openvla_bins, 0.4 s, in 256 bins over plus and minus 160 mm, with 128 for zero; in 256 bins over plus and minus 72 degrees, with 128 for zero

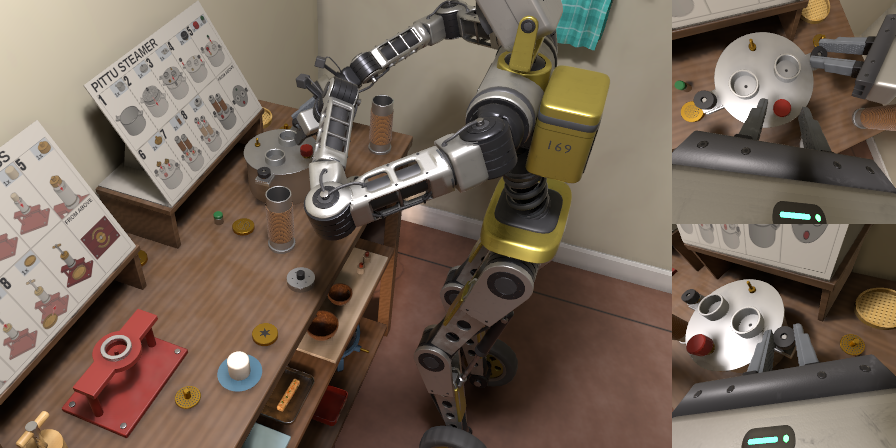R -93 -261 1657, -79 58 20, -30 -65 70, 28. L -63 -204 1527, -35 27 90, 82 -38 43, 44. Base. Camera 1051, 1 -74 -68

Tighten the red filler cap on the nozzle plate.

128 128 128 128 128 128 49 133 114 107 108 142 125 103 128 128 128
